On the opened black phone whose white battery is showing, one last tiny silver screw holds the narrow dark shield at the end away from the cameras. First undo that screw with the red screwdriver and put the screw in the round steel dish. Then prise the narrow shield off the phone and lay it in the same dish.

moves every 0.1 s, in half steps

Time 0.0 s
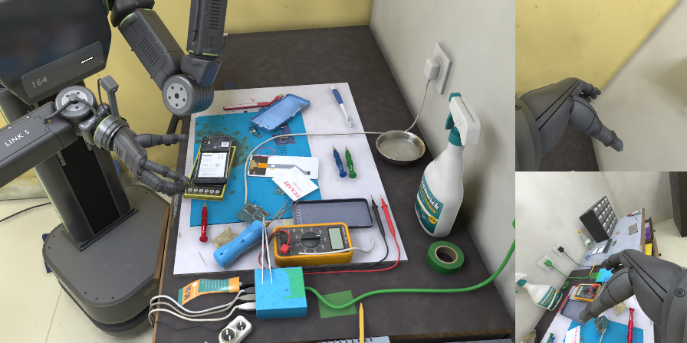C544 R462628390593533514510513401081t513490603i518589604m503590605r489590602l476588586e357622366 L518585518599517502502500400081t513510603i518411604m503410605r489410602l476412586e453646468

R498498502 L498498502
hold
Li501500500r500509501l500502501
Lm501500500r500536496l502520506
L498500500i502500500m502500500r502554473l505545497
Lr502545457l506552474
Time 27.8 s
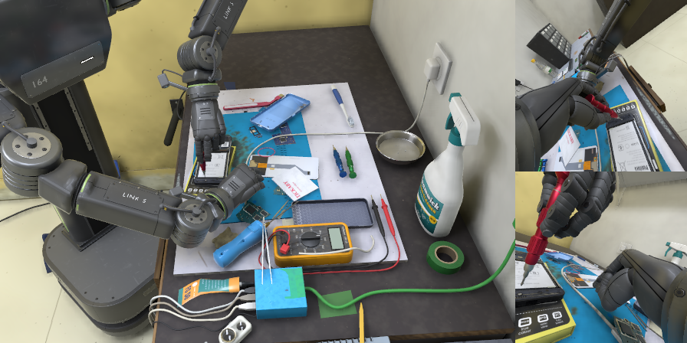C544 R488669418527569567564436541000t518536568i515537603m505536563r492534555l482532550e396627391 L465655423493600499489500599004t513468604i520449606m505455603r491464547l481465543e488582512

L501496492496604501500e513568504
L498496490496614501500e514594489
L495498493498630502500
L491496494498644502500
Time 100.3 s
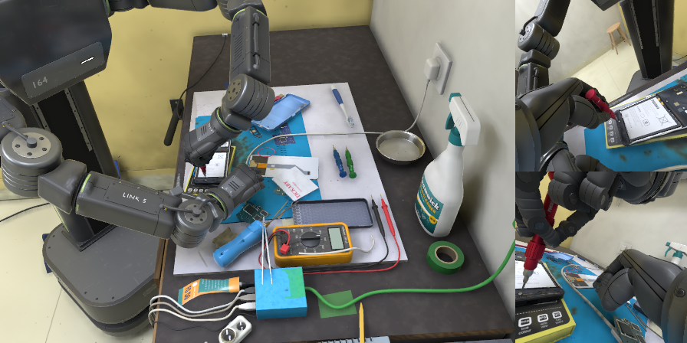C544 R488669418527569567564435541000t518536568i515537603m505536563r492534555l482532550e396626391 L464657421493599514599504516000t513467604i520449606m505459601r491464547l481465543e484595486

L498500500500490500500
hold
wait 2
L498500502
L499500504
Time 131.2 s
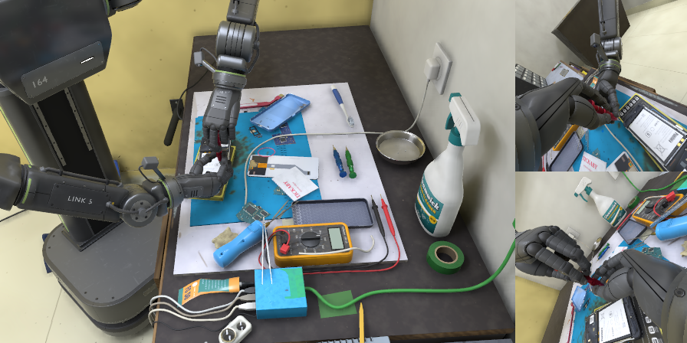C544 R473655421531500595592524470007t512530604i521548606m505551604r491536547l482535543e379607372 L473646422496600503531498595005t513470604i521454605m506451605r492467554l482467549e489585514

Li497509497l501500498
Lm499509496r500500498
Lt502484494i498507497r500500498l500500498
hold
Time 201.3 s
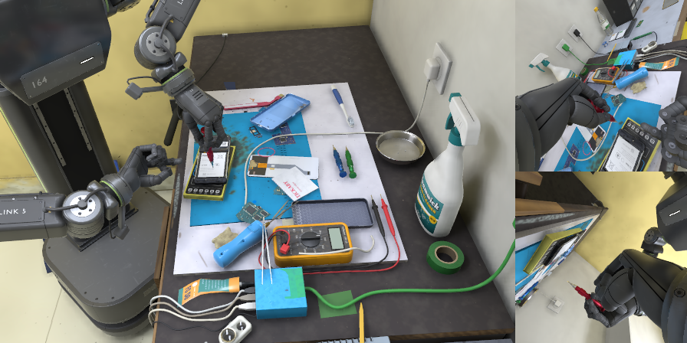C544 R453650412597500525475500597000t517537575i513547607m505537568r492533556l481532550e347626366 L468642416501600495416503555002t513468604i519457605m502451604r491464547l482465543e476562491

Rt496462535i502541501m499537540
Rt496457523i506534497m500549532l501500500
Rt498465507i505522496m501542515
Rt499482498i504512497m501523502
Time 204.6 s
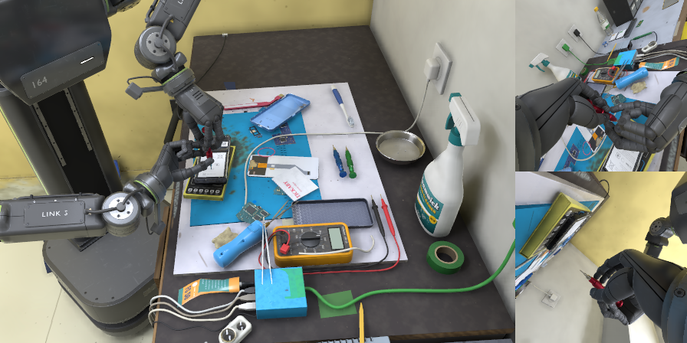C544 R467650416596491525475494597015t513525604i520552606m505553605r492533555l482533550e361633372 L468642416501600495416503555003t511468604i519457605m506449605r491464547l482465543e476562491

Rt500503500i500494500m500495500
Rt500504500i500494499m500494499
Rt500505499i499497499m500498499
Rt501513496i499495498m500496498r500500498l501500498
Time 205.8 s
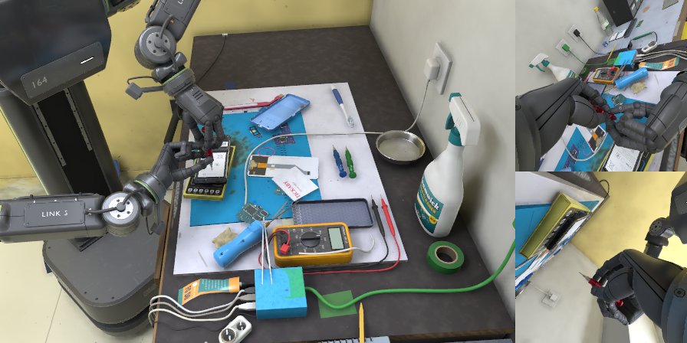C544 R467650416596491525474494596008t513528604i520548606m505549605r492533550l483533546e361633372 L468642416501600495416503555002t512468604i520457604m505449605r491464547l482465543e476562491

Lt502486495i499502500m500515493
hold
Rr500501499l500501499
Lt501488495m498510495
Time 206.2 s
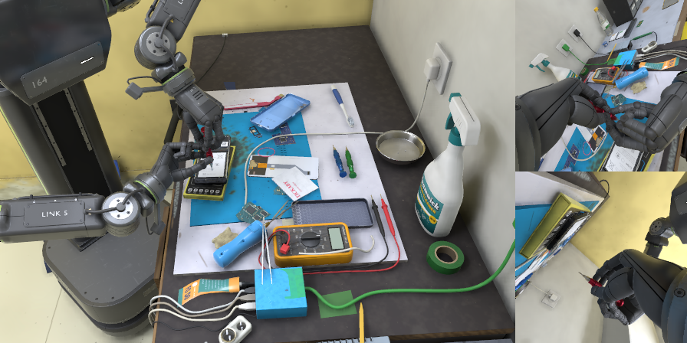C544 R467650416596491525474494596008t513528604i520548606m505549605r492534549l482533544e361633372 L468642416501600495416503555003t513468604i520457605m507449605r491464547l482465543e476562491

Lt500495498i500500499m499504498
Rr499501499l500501499 Lt500500499i500499500m500499500
Lt500501500i500498500m501499500
Lt500502500i500498500m500499500
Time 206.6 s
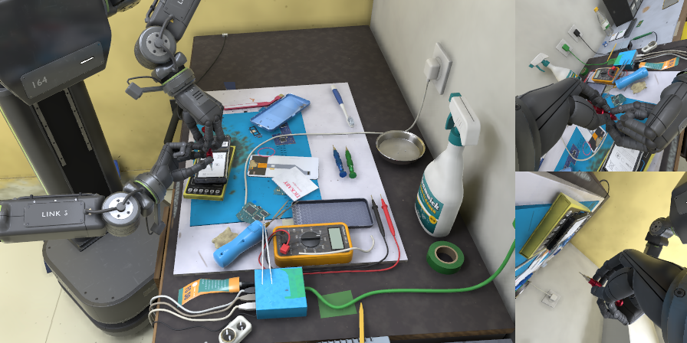C544 R467650416596491525475494597008t513528604i520548606m505549605r491535548l482535543e361633372 L468642416501600495416503555006t512470604i520456605m506447606r491464547l482465543e476562491

Lt500502500i500497500m500498500
Rr500501499 Lt500505500i500493500m500496499r500500501l500500501
Lt500510500i501484500m500489499r500500503
Lt500513501i500478500m499488500r500501503l501502504
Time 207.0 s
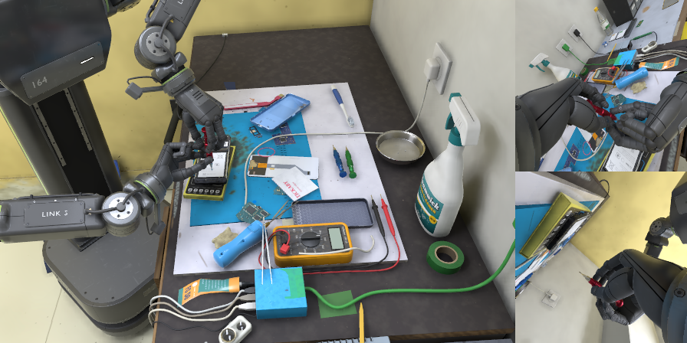C544 R468650416596491525475494597007t513528604i520548606m505549605r492535547l482535543e361633372 L468642416501600495416503555021t512476604i520445605m506440605r491464549l481465544e476562491

Lt500511500i500486500m499492500r500502505l500501503
Li500495500m499499500r500501503l501502503
Lr500500503l501501502
Lr500500502l501501502
L498494502
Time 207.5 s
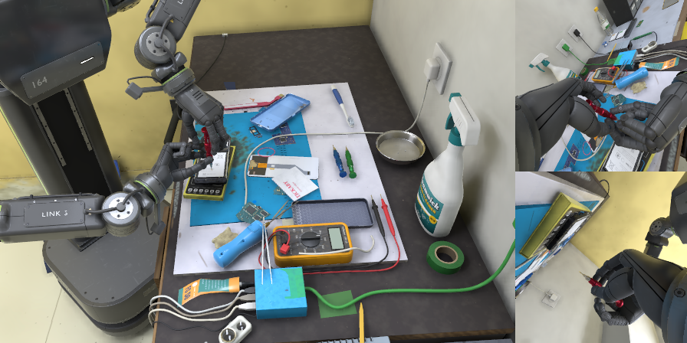C544 R467650416596491525475494597007t513528604i520548606m505549605r492535547l482535543e361633372 L468642416501600495416503555036t512485604i520436605m505436605r491466553l482468548e476562491

L498486502r500500502l500500501
L498476502l500500501
L500466502r500500501
L500456502
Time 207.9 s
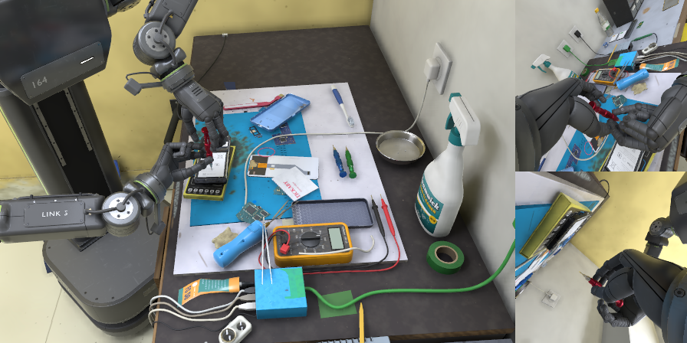C544 R467650416596491525475494597007t513528604i520548606m505549605r492535547l482535543e361633372 L468639416501600495416503555036t512485604i520436605m505436605r491466555l482468549e476561493

L501448504l500499501
L499446504
L499450504
L498460502
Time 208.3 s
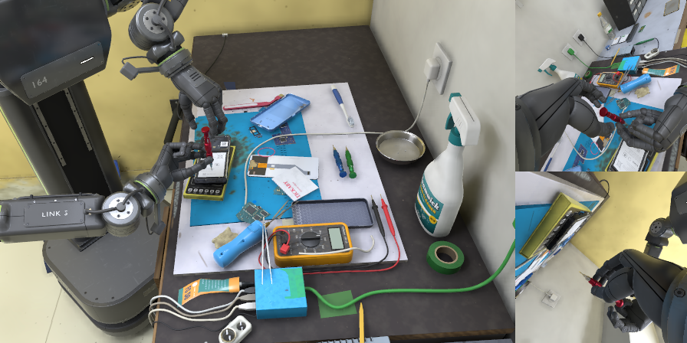C544 R467650416596491525475494597007t513528604i520548606m505549605r492535547l482535543e361633372 L468631416501600495416503555036t512485604i520436605m505436605r491466555l482467550e475558496

L500470502
L498482502
L498490502
hold
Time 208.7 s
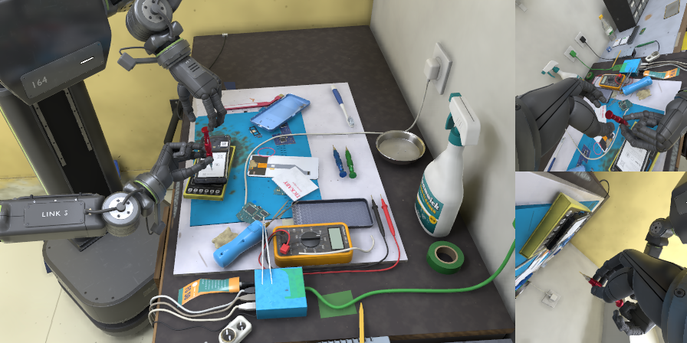C544 R468650416596491525475494597007t513528604i520548606m505549605r492535547l482535543e361633372 L468628416501600495416503555036t512485604i520436605m505436605r491466555l482467550e474557497

hold
Rt503518494r500501500
hold
R498498500502500502500 L501498504
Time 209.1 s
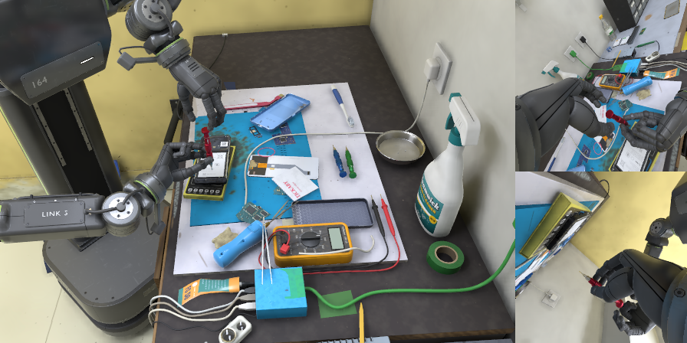C544 R468650416596491525475494597007t513528604i520548606m505549605r492536547l482535543e361633372 L468627416501600495416503555036t512485604i520436605m505436605r491466555l482467550e474557497

R498500498505504505500 L501498508500496498500
R497500496510510510500 L505496515499490496500
R495500495515516516500 L508496523499482494500
R495500493518522521500 L509498529499476492500
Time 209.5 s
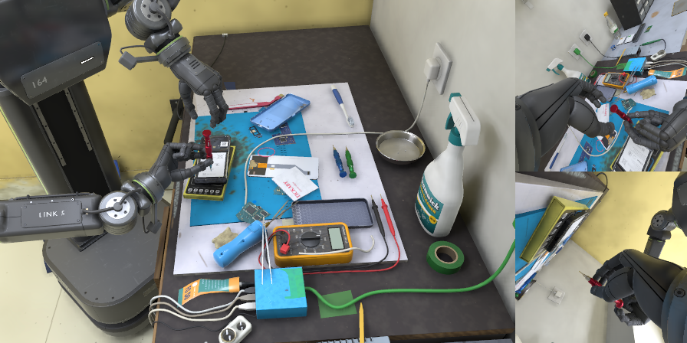C544 R467650414598495519480487597007t513528604i520548606m505549605r492536547l482535543e359634371 L469627418503600495413505550036t512485604i520436605m505436605r491466555l482467550e474556498

R493500493523526526500 L510502531498474490500e487484494
R492502491525528528500 L510506531498474490500e477474488
R494502489526530530500 L509508529500474490500e470470483
R494502489526530530500 L507510529500474490500e470472481
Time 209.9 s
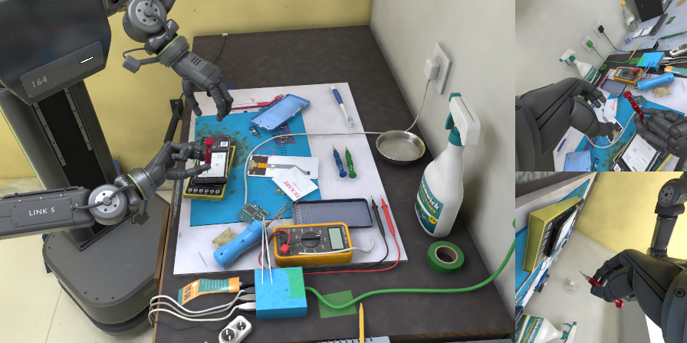C544 R467651412600509504499472596007t513528604i520548606m505549605r492536547l482535543e354635371 L471628423509599495408510537036t512485604i520436605m505436605r491466555l482467550e471553497

R496502489526530530500 L507512529500472490500e467472476
R496502489528530529500 L507514529498472490500e467476474
R496502489528530529500 L509516529499472492500e468478471
R496502491528530529500 L507518527499474492500e466480470
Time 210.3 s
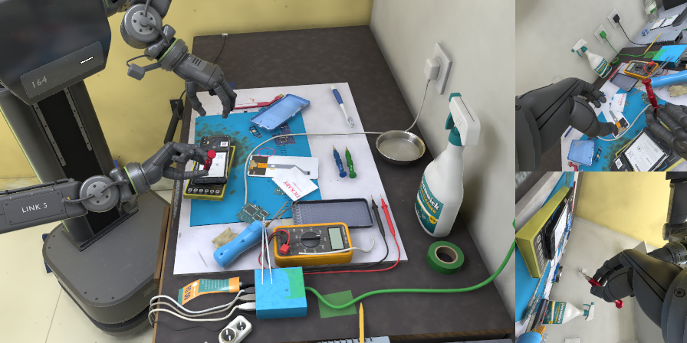C544 R466652410597524492517461591007t513528604i520548606m505549605r492536547l482535543e350637372 L473630427514599496404514524036t512485604i520436605m505436605r491466555l482467550e466549494

R496504491526530530500 L507518527501474492500e465482466
R496504491526530530500 L507516525500474490500e471488467
R496504491526530530500 L506514521501478492500e481496473
R496504491528530529500 L505510515499484494500
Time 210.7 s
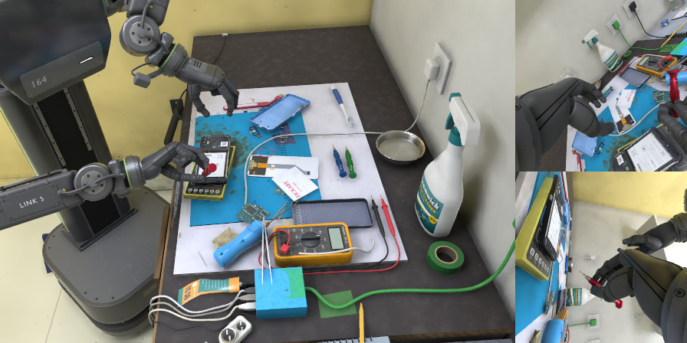C544 R465653408588543480541453578007t513528604i520548606m505549605r492536547l482535543e348641374 L474633431519598498402520509036t512485604i520436605m505436605r491466555l482467550e461546489

R496504491528530531500 L502508512499488496500
R498504488528532531500 L501504508
R498504490526532530500e511532524
R500506490526532530500e517532525
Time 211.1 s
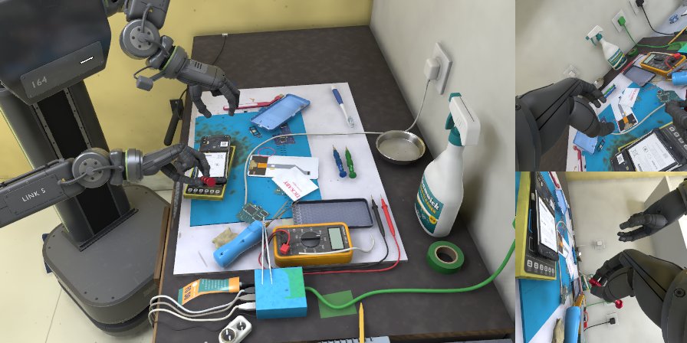C544 R465655405575561474561450562007t513528604i520548606m505549605r492536547l482535543e348646377 L475634432521598499402521505036t512485604i520436605m505436605r491466555l482467550e461546488

R500506490526530530500e520526523
R500506488526530530500e526518518
R500506490526530530500
R500508490526530530500
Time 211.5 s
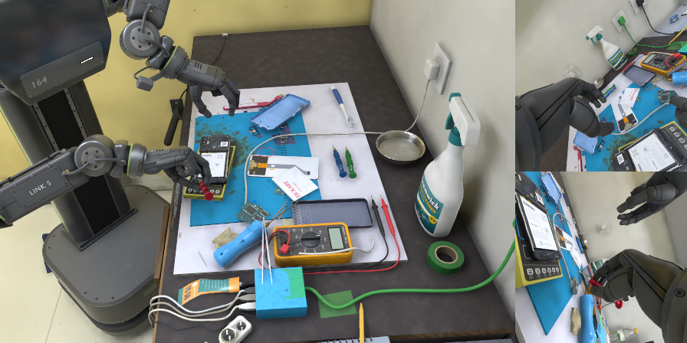C544 R465657403559576473578454543007t513528604i520548606m505549605r492536547l482535543e352649380 L475634432521598499402521505036t512485604i520436605m505436605r491466555l482467550e461547488

R502510489526532530500
R502512489526532530500t501518493m499492497
R502514489526532530500
R500518490526530532500
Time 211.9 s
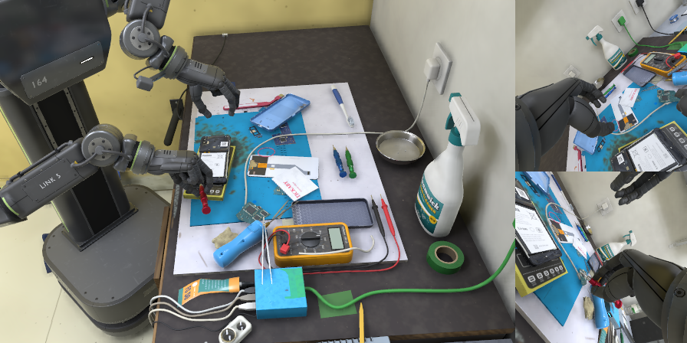C544 R465659401542588477590463523007t513529604i520548606m505549606r492536547l482535543e357650382 L475634432521598499402521505036t512485604i520436605m505436605r491466555l482467550e461546488

R500520490528530531500
R502524489526530530500
R502530489525528528500
R502540491521524525500
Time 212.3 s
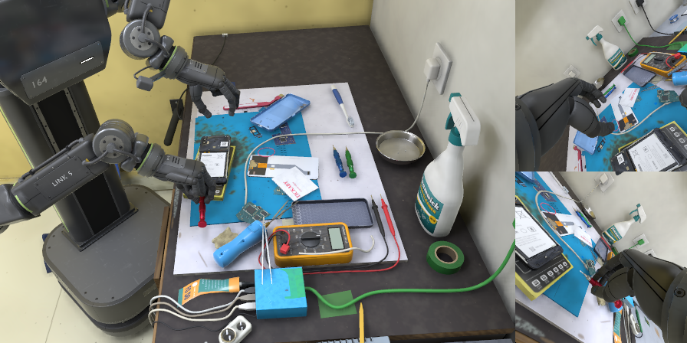C544 R464664400523596485597477503007t513529604i520548606m505549606r492536547l482535543e363651384 L475634432521598499402521505036t512485604i520436605m505436605r491466555l482467550e461546488

R501550496516518519500
R500554498510512512500
R498548500505508507500
R498536500
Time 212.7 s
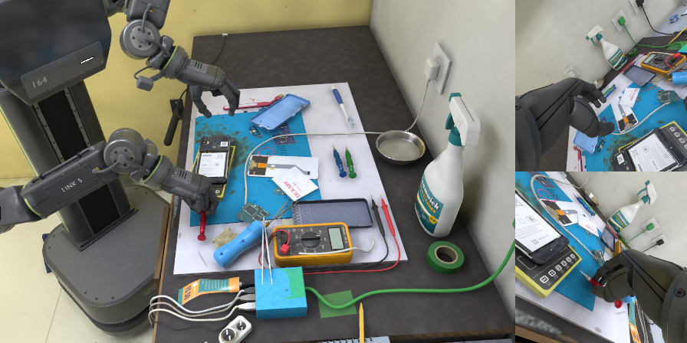C544 R464672399515598490599484495007t513529604i520548606m505549606r492536547l482535543e365652387 L475634432521598499402521505036t512485604i520436605m505436605r491466555l482467550e461546488

R498524502
R498516502
hold
hold
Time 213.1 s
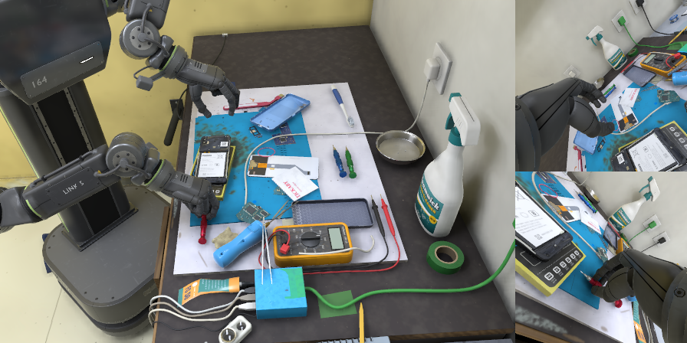C544 R464674400515598490599485495007t512529604i520548606m505550606r492536547l482535543e364653388 L475634432521598499402521505036t512485604i520436605m505436605r491466555l482467550e461546488

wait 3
R500504500
R500506500
R500508500
hold
hold
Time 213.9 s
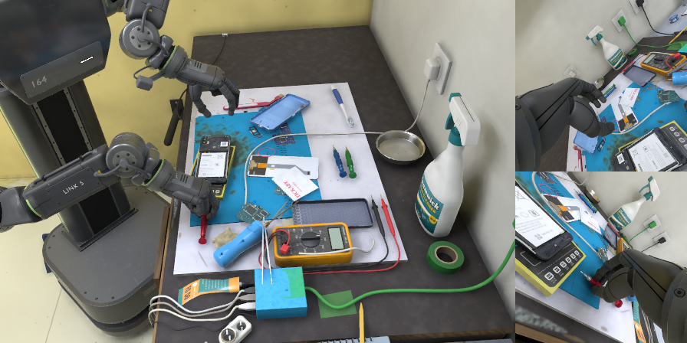C544 R464674400515598490599485495007t512529604i520548606m505550606r492536547l482535543e364653388 L475634432521598499402521505036t512485604i520436605m505436605r491466555l482467550e461547488

hold
R500504500
R500500500t502513496i499491497m500493497
Rt501504499i500497499m500497499
Rt500499500i500501500m500501500
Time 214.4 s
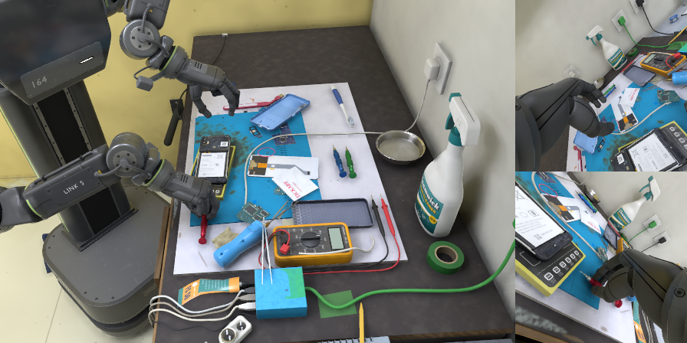C544 R464674400515598490599485495008t512529604i521548606m505550606r492536547l482535543e364653388 L475634432521598499402521505036t512485604i520436605m505436605r491466555l482467550e461547488

Rt500499500m500501500 L498498502
Rt500498500i499502500m500502500
Rt500497500i499502500m500502500
Rt500493500i500507499m500506499r500499501l500500501
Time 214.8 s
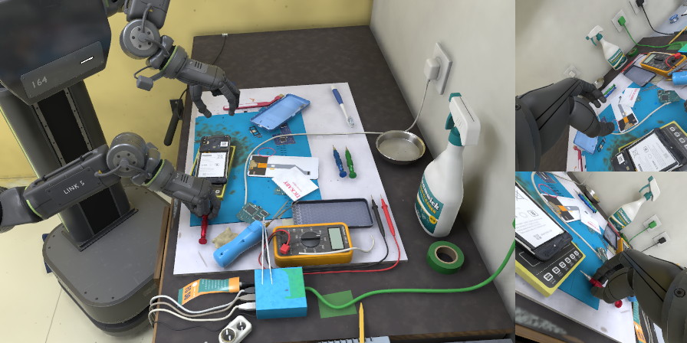C544 R464674400515598490599485495011t512528604i520551606m505552607r492536547l482535543e364653388 L475634432521598499402521505036t512485604i520436605m505436605r491466555l482467550e461546488

Rt500488500i500509499m500508499r500500503l501498502
Rt500487501i500507499m500506499r500498505l500498504
Rt500487501r500499503l500499503
Rt500488501r500498503l500500502
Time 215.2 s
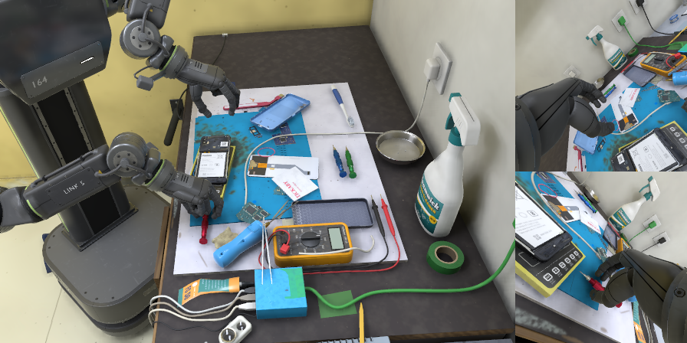C544 R465674400515598490599485495025t512522603i520559605m505559605r492534551l482533546e364653388 L475634432521598499402521505036t512485604i520436605m505436605r491466555l482467550e461546488

Rt501488501r500499503l500500501
R496500501l500500501
R496498501l500500501
R496494501t501491502r500500502l501500501
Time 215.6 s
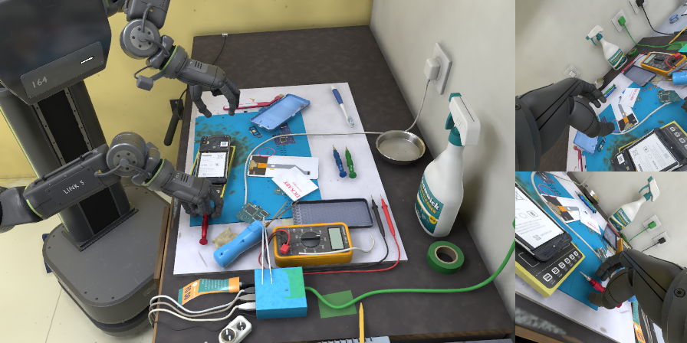C544 R464674400515598490599485495030t513517604i520559605m505560605r492533554l482533548e364653388 L475634432521598499402521505036t512485604i520436605m505436605r491466555l482467550e461546488

R498486500l501500501
R498476500t500495501l500500501
R493462497501498496500t500501500l500500502
R488450492502494489500t500508500
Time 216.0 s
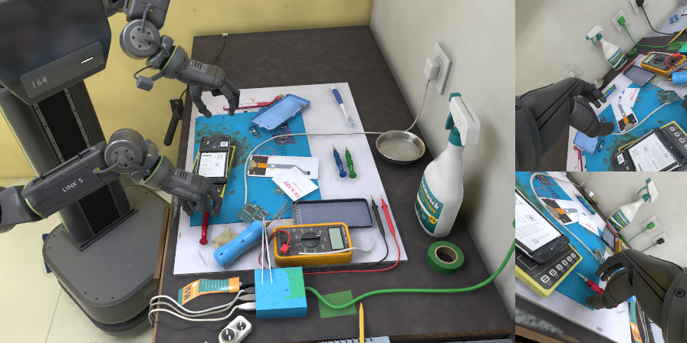C544 R464671399515598490599484495037t513510605i520559605m505560605r492533556l482533549e365653387 L475634432521598499402521505036t512485604i520436605m505436605r491466555l482467550e461546488

R478446480505490481500t500509499
R468448471507484472500
R459456463508482466500
R454462462509480462500
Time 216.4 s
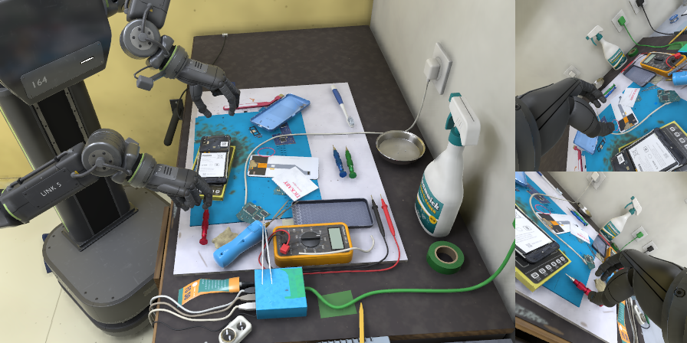C544 R461663396528596495596472501028t513519604i520559605m505560605r492533556l482533550e357651383 L475634432521598499402521505036t512485604i520436605m505436605r491466555l482467550e461546488

R454468460509478462500
R456474459509478462500
R456478459509478462500e407468472
R456482459509480462500
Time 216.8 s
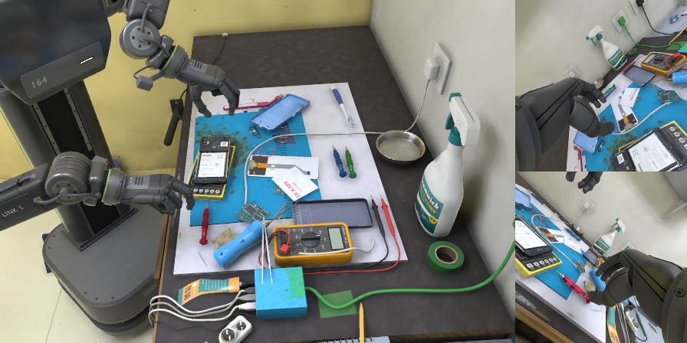C544 R454658390547588504587453510028t513519604i520559605m505560605r492533556l482533550e341649379 L475634432521598499402521505036t512485604i520436605m505436605r491466555l482467550e461546488

R463484464508484466500
R470486469507488472500
R480490479505492481500
R485494486504494487500
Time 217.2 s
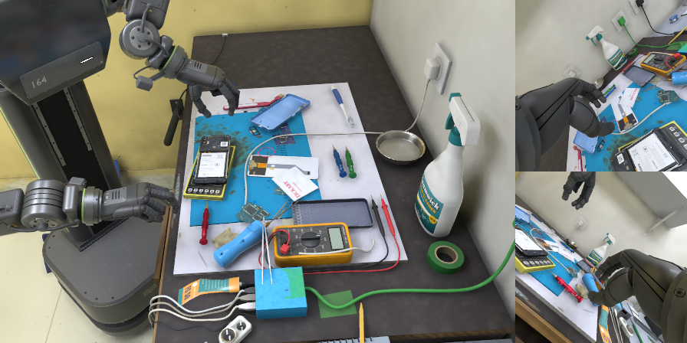C544 R449656384560579511577439515028t513519604i520559605m505560605r492533556l482533550e332643376 L475634432521598499402521505036t512485604i520436605m505436605r491466555l482467550e461546488

hold
R496498499501498496500
hold
hold
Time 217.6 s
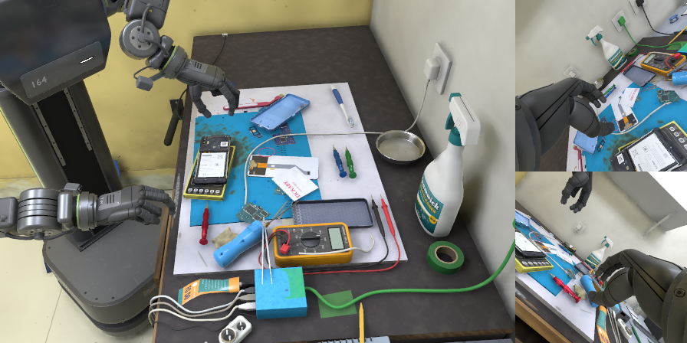C544 R448656383563577513575436515028t513519604i520559605m505560605r492533556l482533550e330643375 L475634432521598499402521505036t512485604i520436605m505436605r491466555l482467550e461546488

hold
hold
Rt503502501i500503501
Rt523513498i501517500m501510502r500500504l500500501
Rt540530488i502537494m500530503r499506526l499500514
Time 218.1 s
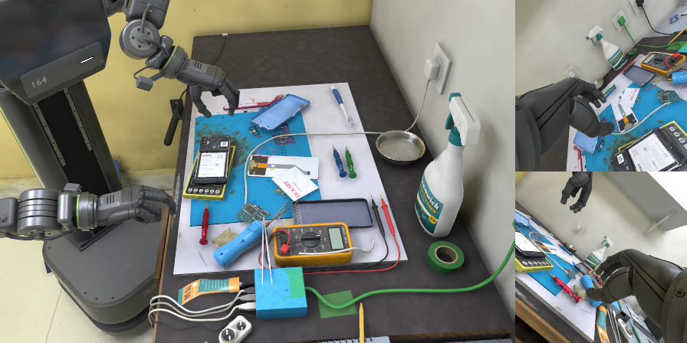C544 R448656383563577513575436515029t526525605i520569606m505565607r492533558l482533551e330643375 L475634432521598499402521505036t512485604i520436605m505436605r491466555l482467550e461546488

Rt540545473i502553479m499553492r495540545l493518534
Rt519552463i501543478m498553484r495577530l486555531
Rt497543467m499539479r495579504l485567509
Ri500509491r496550485l489550492
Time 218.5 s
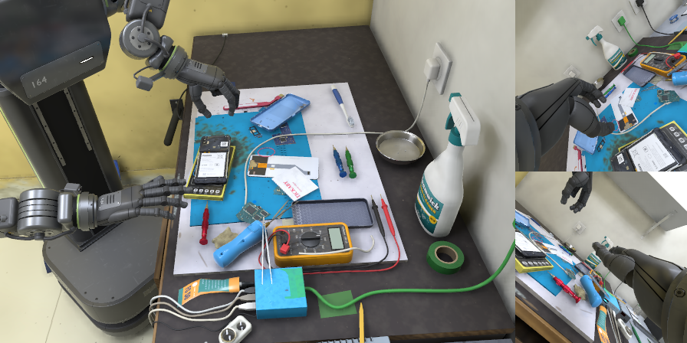C544 R448656383563577513575436515028t555580567i522618584m504623592r486608594l468588583e330643375 L475634432521598499402521505036t512485604i520436605m505436605r491466555l482467550e461546488

Rt494508493i499500500m500505495l497519490
Rt497495504i495482515m499483511r500496502
Rt494482511i492454525m499443516r502464514l502482509
Rt484470511i493432520m501417489r504428499l508452506
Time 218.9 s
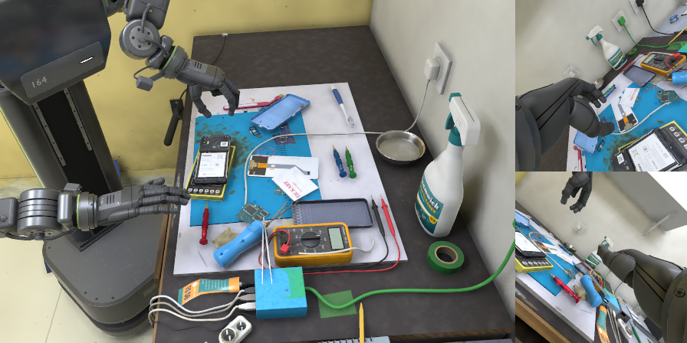C544 R448656383563577513575436515003t546575572i515592603m503590605r487595598l468588583e330643375 L475634432521598499402521505036t512485604i520436605m505436605r491466555l482467550e461546488

Rt474462502i498439507m502431465r505428468l513438482
Rt476469495i500462498m503465462r505454459l511454468
Rt483479494i501485497l508481470
Rt493491497i500493498m500498494
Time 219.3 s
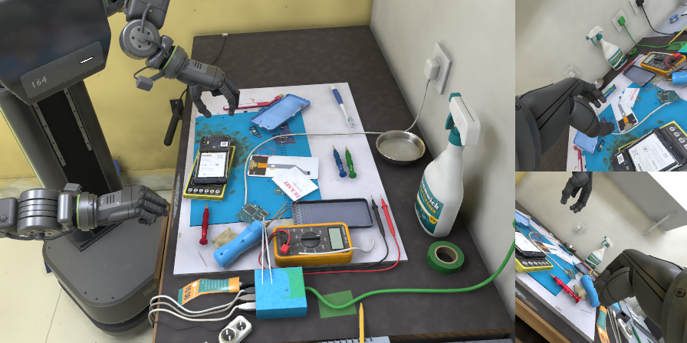C544 R448656383563577513575436515000t520540569i514543605m505537567r492534561l481533555e330643375 L475634432521598499402521505036t512485604i520436605m505436605r491466555l482467550e461546488

Rt497497499i500498499m500499495r500499495l501499495
Rt498498499r500500495l500500496 Li499499501m500501500
Lt500506501i498493502m499508497
Ri500498500 Lt501515501i496484501m499521483
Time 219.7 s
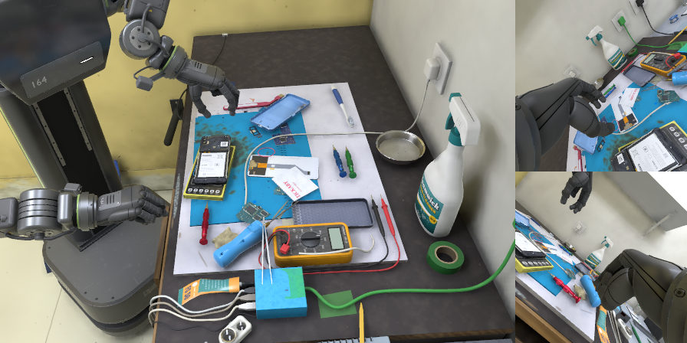C544 R448656383563577513575436515000t518537568i514541604m505536562r492534555l481533551e330643375 L475634432521598499402521505039t512488605i519432606m505441603r491466555l482467550e461546488

Lt500522500i495479499m500526466
Lt501520498i495482497m501518466
Ri500501500 Lm501506478
Li498497499m501502491
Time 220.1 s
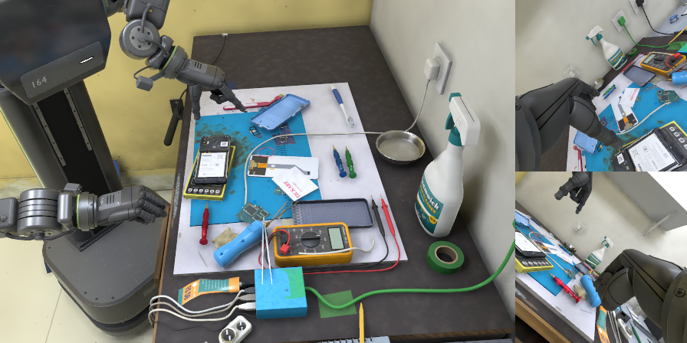C544 R448656383563577513575436515000t518537568i515539604m505536562r492534555l481533550e330643375 L475634432521598499402521505059t513509604i514412604m505463567r491466555l482467550e461546488

Lm500501495
Ri500499500 Lm500500496
L498502500t499492500i499506501
L496510499500500502500t500487496i500512496
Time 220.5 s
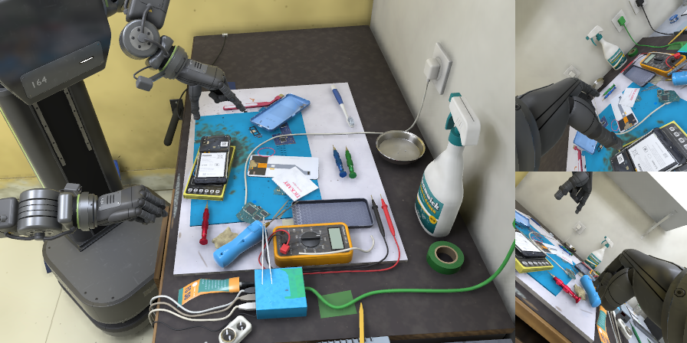C544 R448656383563577513575436515000t518537568i515539604m505536562r492534555l481533550e330643375 L475634432521598499402521505055t513506604i513415605m505463563r491466555l482467550e461546488

Ri500501500 L491518496501500504500t500484490i500511495
Ri500501500 L488528492499500506500t500487487i500511487
L486536488499500508500t500489490i500510489
L483540487500500510500t500489495i500510493
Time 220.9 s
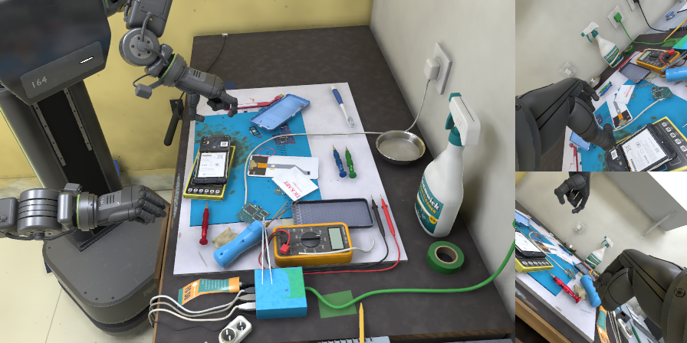C544 R448656383563577513575436515000t518537568i515538604m505536562r492534555l481533550e330643375 L473639430517598499402517505029t513489591i513432592m505463563r491466555l482467550e462549485

Ri500501500 L481542487500500510500t501490498i501510497
L481540487500500510500t501488500i501511500
Ri500501500 L484540489500500510500t501491500i501512500
Ri499502501 L484540489500500510500i501511500
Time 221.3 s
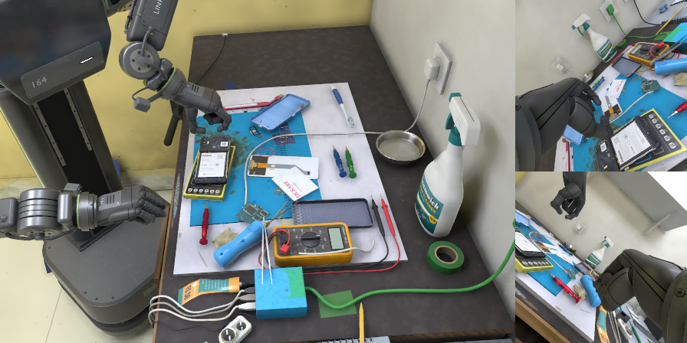C544 R448656383563577513575436515000t518537568i515538604m505536562r492534555l481533550e330643375 L470646428512599499401512505010t514477591i514444592m505463563r491466555l482467550e463553481

L484542489499500508500i501505500
Ri500501501 L484542489499500508500t501496500i501504500e503526471
Ri500501500 L484542489499500508500t500503499i500502499m500500499e501526471
Ri500501500 L484542489499500508500t500501499i501506498m500500498r500500498l501500498
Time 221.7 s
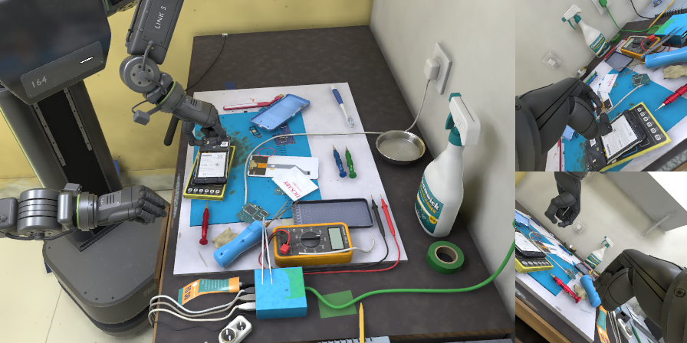C544 R448656383563577513575436515000t518537568i515539604m505536562r492534555l481533550e330643375 L467652426507600499400507505006t514475590i515450591m505463562r491466555l482467550e464557476

L484542489499500508500t500499500i500501500m500500499r500500501l501500500
L486542488501500508500m500500501e523548483
L486544490501500508500t500496500m500500501r500500501e528554487
L488544492499500508500t500499499i500501499e524552487
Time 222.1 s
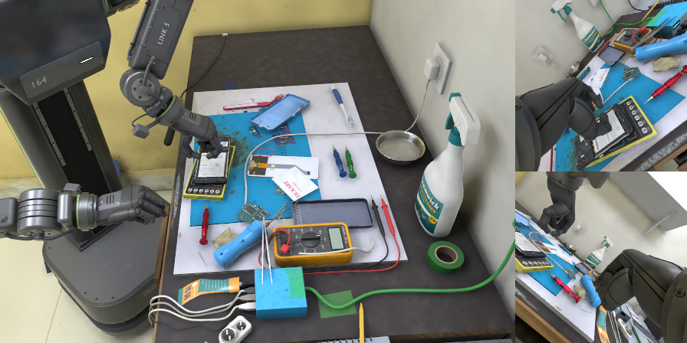C544 R448656383563577513575436515000t518537568i515540604m505536562r492534555l481533550e330643375 L465659423503600500400503505003t515472590i515450592m505463562r491466556l482467550e466564473

L491546494499500506500t500497498i500504498m500500498r500500498l500500498
L491546496t500499500i500499500m500500501r500501500l500501500
L493542497i500498501m500500501
L496536501500500502500m500500501r500500501l500500501
